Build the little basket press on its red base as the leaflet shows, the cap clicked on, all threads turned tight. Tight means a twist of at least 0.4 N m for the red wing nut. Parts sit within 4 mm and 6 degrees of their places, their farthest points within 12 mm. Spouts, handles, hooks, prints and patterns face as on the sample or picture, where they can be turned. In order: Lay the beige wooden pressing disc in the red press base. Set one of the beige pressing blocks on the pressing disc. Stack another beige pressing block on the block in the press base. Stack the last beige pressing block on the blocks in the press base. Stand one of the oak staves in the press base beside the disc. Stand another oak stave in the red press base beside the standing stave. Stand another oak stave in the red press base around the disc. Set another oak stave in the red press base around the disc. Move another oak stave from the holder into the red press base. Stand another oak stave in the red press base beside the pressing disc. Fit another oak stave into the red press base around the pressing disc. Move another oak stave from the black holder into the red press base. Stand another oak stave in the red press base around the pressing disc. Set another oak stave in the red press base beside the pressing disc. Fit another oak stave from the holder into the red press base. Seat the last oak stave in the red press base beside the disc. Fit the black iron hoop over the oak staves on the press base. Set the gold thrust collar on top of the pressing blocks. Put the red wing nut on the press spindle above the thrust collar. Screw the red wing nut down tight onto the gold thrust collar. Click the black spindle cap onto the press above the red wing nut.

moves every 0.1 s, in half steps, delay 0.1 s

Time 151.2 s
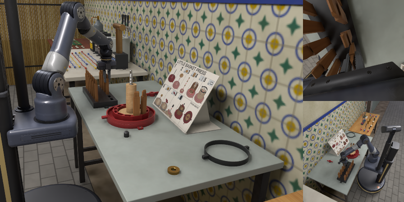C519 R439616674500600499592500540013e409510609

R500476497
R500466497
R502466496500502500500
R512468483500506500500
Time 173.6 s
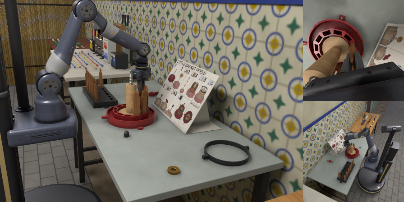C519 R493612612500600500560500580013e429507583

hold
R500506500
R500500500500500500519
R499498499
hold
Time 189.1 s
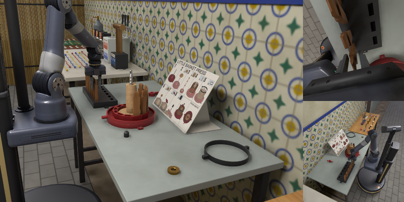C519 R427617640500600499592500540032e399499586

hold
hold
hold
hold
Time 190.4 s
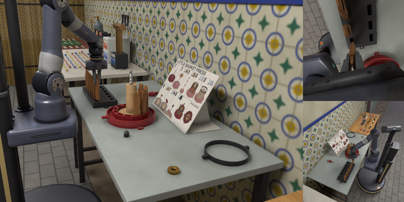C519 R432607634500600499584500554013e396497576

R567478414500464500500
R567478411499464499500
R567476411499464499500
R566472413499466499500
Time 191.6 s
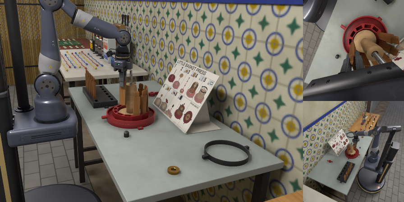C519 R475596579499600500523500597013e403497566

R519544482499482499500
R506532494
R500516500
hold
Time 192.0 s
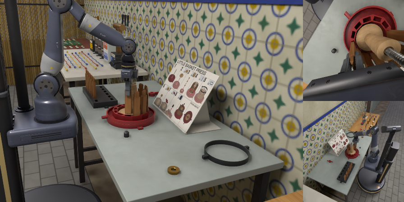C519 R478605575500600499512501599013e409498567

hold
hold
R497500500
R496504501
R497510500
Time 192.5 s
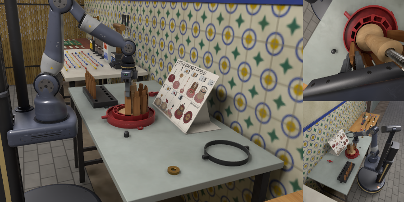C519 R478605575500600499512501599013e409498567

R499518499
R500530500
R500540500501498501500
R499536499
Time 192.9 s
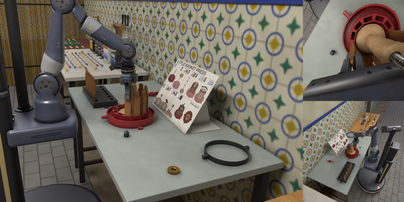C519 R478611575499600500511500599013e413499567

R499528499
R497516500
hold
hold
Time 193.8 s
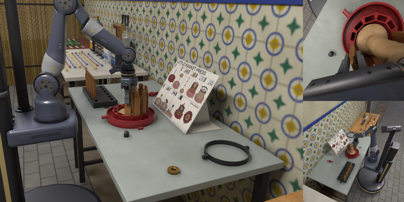C519 R478613575499600500511500599032e414500567

R497498500
R486500502
R470500503500502500500
R462498503500504500500
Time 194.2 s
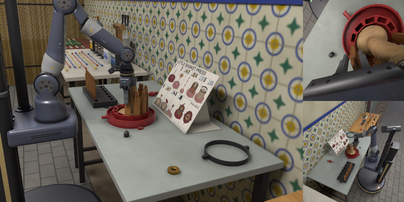C519 R475613576499600500512500599032e411499567

R459498506500508500500
R453496512500518500500
R446494518500526500500
R441492531500532500500
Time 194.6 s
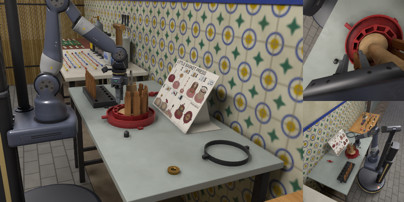C519 R464612578500600499524501597032e402497567

R442492547501534501500
R445496567501534501500
R447502581501536501500
R453508587500534500500
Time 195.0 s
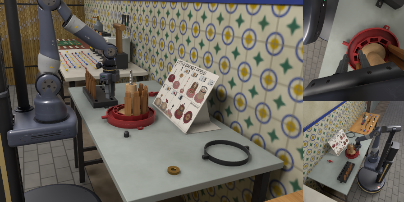C519 R452612592500600499549501587032e395496567

R454510591500532500500
R455510592501532501500
R454508594501534501500
R452508592501534501500
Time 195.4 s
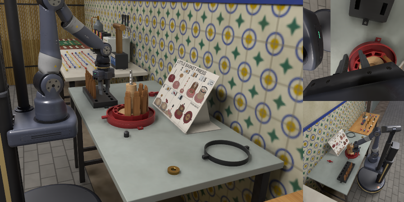C519 R442614612500600498569501573032e396496572

R452508592503534500500
R452508592503534500500
R454508594501532501500
R457506591501532501500
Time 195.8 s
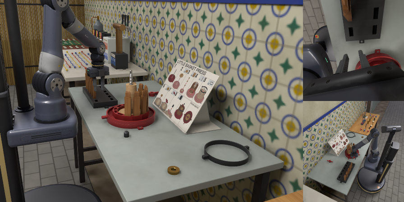C519 R432615632500600499585500553032e399498581

R460506585501530501500
R466504574501518501500
R474500563501508501500
R483500543
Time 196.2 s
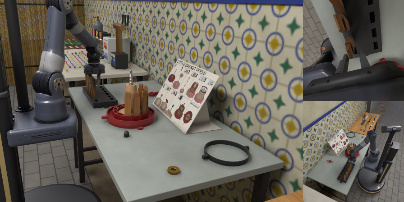C519 R424616649500600499592500540032e399501591

R491500525
R494500511
hold
hold
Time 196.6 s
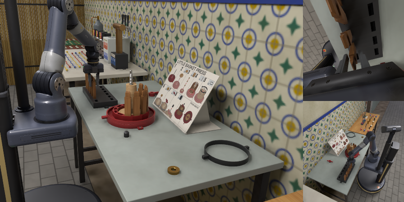C519 R422617652500600499592500540032e399501594

R501498499
R501498499500500500475
hold
hold
hold
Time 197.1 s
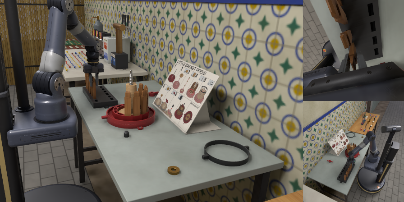C519 R422616652500600499592501540014e399501594

hold
hold
R500496497
R500484497
R501472499
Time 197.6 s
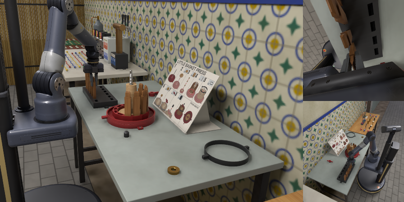C519 R422615652500600499592501540014e399501593

R501466499
R503468494500496500500
R512472475500492500500
R525480451500488500500
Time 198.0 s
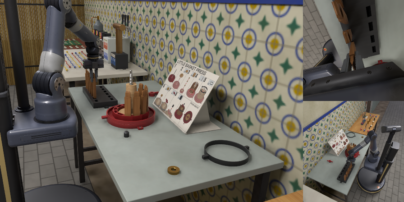C519 R424609650500600499591501542014e398499588

R537482429500484500500
R545484413500484500500
R549486409500486500500
R550488411499486499500
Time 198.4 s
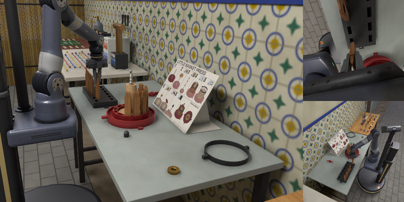C519 R433605633499600500585501552014e396497576

R552490409499484499500
R549490409499484499500
R548490408499486499500
R543488406499486499500
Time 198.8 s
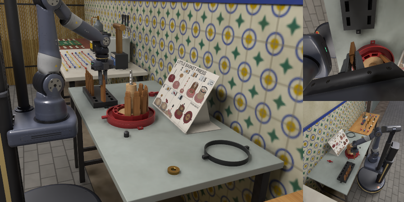C519 R444603614500600500579501562014e392496567

R543488406499486499500
R543488406499486499500
R550490408497484500500
R557492415497484500500
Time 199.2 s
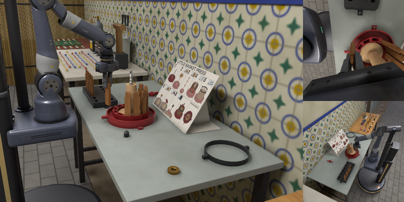C519 R453601593500600500571501570014e389496564

R564498428499484499500
R567502439500484500500
R556508458500486500500
R536512477499488499500
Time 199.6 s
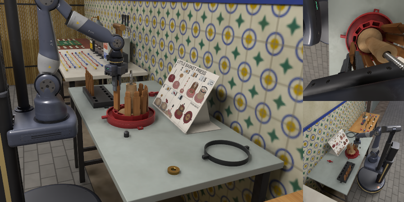C519 R465601581499600500564501577014e395496565

R517516489499492499500
R504518496
R500512500
hold
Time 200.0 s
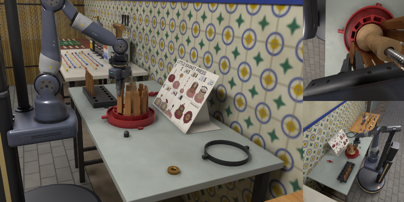C519 R468604579499600499560501580014e401497566

hold
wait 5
R500502500
R500506500500498500500
R497512500
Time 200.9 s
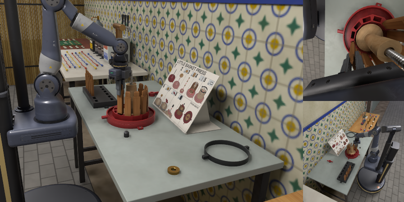C519 R468605579500600499559501580014e401497566

R497518500
R500530500
R501540499
R501536499
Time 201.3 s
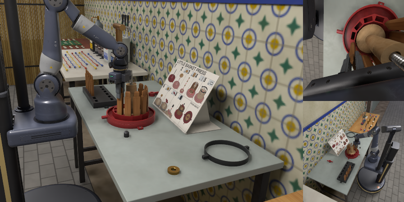C519 R468611579499600499559501581014e405497567

R500526500
R499514499
hold
hold
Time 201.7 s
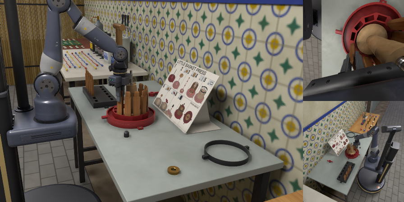C519 R468613579500600500559501581014e407497567

hold
R500506500
R500500500500500500519
hold
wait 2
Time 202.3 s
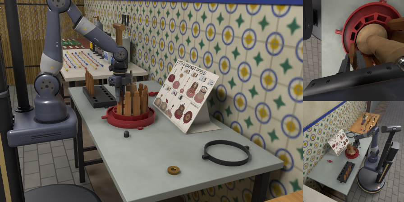C519 R468613579500600499559501581030e406498567

R497498500
R488498508
R476498518500502500500
R454498536500508500500
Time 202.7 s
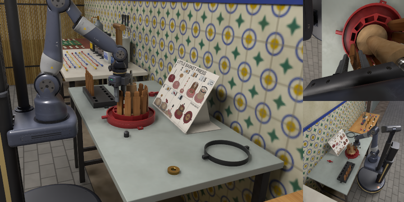C519 R466613581500600499559501580033e404497568

R436496552500514500500
R432494568500516500500
R436494575501518501500
R440498582501520501500
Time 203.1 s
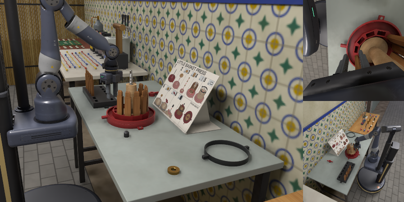C519 R453612593500600499567501574033e396496568

R447502586501518501500
R454506591501516501500
R457510594501518501500
R458510592503518500500
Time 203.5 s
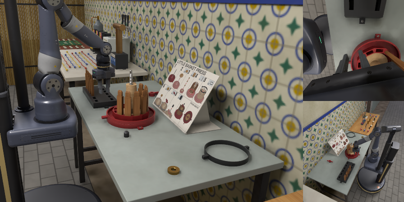C519 R442613612500600499577501564033e397496572

R457508591503516500500
R455506592501516501500
R455506592501518501500
R454506594500518500500
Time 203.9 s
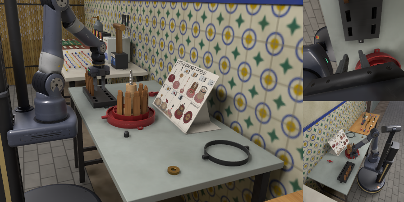C519 R432615632500600499584501554033e399498582

R455506592500516500500
R458506589501516501500
R462504585501516501500
R467502573501510501500
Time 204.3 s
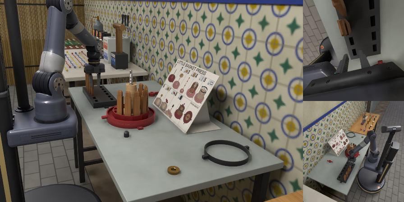C519 R423616652500600498590500543033e399502595

R474500560503504500500
R483500541
R490500524
R496498510
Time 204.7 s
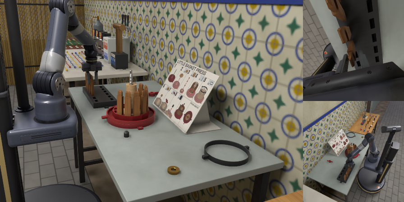C519 R418616664501600499592500540033e399504601

hold
hold
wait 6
R500498497500500500475
hold
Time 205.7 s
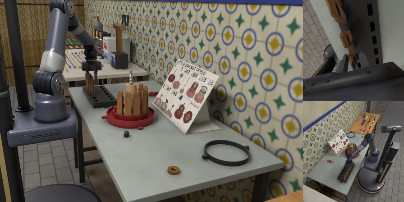C519 R418616665500600499592500540032e399504601

hold
hold
hold
hold
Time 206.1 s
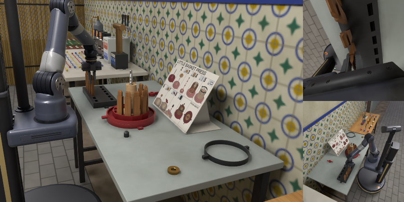C519 R418616665500600499592500540013e399504601

R500496497
R500484497
R500472497
R500466497
R503466492
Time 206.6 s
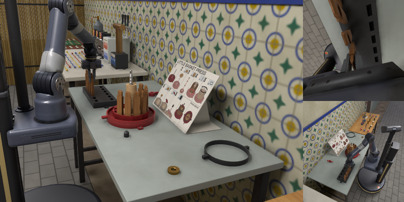C519 R418611665500600499592500540013e398503598

R515472472
R527480450
R540482429
R547484416
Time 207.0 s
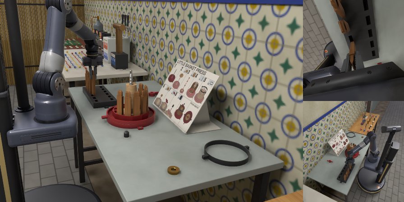C519 R423606655500600500592500540013e398500589

R552486409
R553488408
R553488408
R550490408
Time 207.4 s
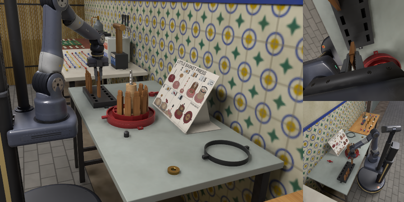C519 R433604638500600500592500540013e397497579

R550490408
R550488408
R550488408
R549488406
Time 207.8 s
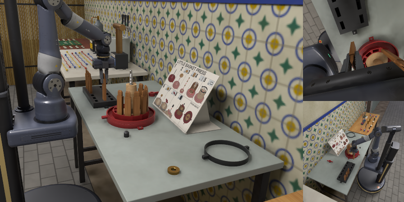C519 R445601615499600500592501540013e393496568

R550490408
R555494409
R553498416
R549502426
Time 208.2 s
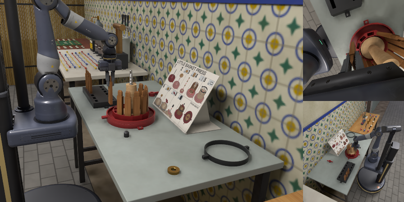C519 R456600596499600500592501540013e392496566

R538506442
R526510461
R515516481
R506518494
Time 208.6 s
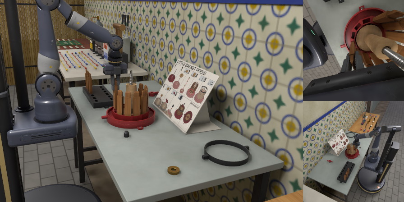C519 R462602587499600500592501540013e395496566

hold
R500502500
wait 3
R500500500
hold
R499500501
hold
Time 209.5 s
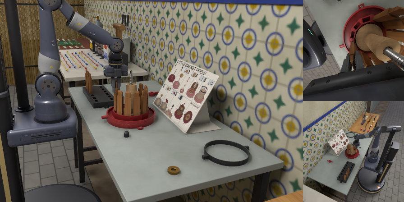C519 R462604587500600499592501540013e397496567

hold
hold
R499502499
R496506498
R496512498
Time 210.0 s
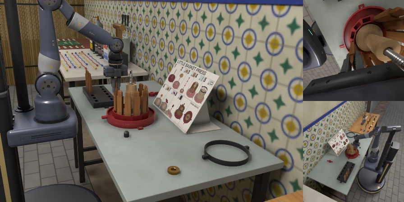C519 R462604587500600500592501540013e397496567

R499518499
R500530500
R500538500
R500536500
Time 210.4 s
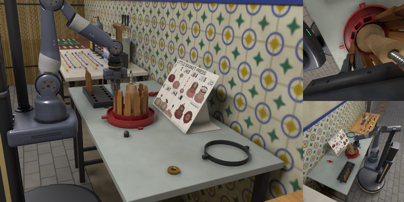C519 R462610587500600500592500540013e401497568

R500526500
R499514499
hold
hold
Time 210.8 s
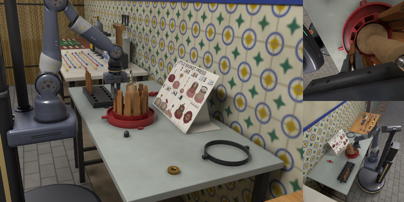C519 R462613587500600500592500540013e402497568

R500506500
R500500500500500500519
hold
hold
hold
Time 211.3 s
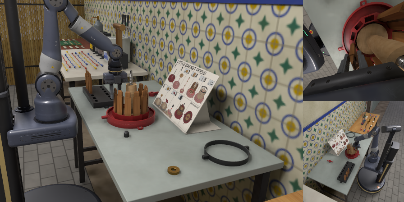C519 R461613588500600499592501540032e402497568

R499496501
R494498511
R488498528
R473498553
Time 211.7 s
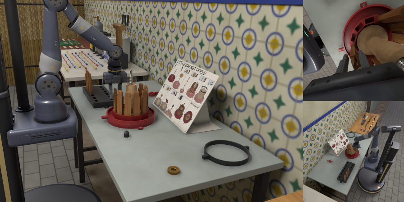C519 R460612591500600499592500540032e401497569

R460498574
R448500582
R441500583
R441500583
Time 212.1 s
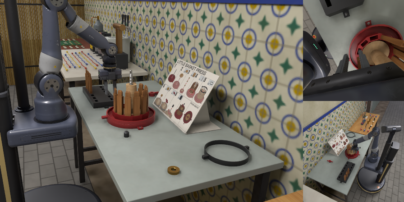C519 R450612608500600499592500540032e399497572

R446502585
R447506589
R450508592
R451508591
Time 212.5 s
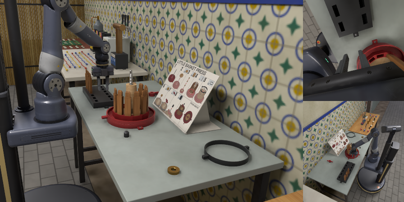C519 R438613627501600499592500540032e399498579

R452506589
R450506589
R450506589
R448504588
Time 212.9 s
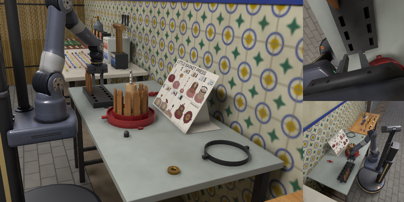C519 R427615647501600499592500540032e400500590

R451504588
R454504588
R458504584
R464502573501500501500
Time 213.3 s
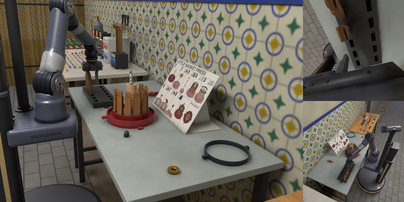C519 R417616667501600499592500540032e398505603

R473500559
R482498542
R490500524
R496500510
